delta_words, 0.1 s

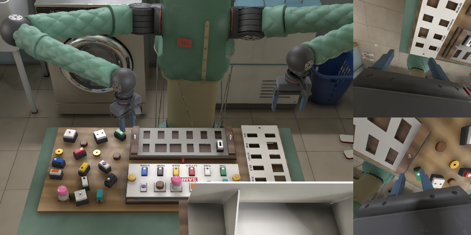R -162 1146 1182, 1 100 0, -69 0 -72, 38. L 414 1050 1188, 0 100 0, -100 0 -2, 90. Base. Camera 1232, 1 68 73, 100 -2 0

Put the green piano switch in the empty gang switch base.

R left 27 down 15 away 4 ccw 4 L left 1 tipaway 0 B500500500
